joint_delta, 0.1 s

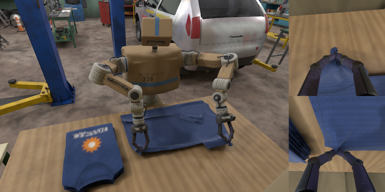R joints 115 23 -122 98 -57 -9 74, 530 -214 838, 45 0 -89, 0 100 0, 0, tips 0 -9 146, 0 7 146. L joints 112 29 -120 89 -49 -19 -121, 612 252 870, 65 0 -76, 0 -100 0, 0, tips 0 6 147, 0 -9 147. Torso joints 389. Base. Camera 1040 -354 1574, -78 22 -59, 26 96 2

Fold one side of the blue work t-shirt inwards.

R524523499589492436552500t500528482i500460471 L531529508584479452539500t500470479i500543469 T499 B500500500
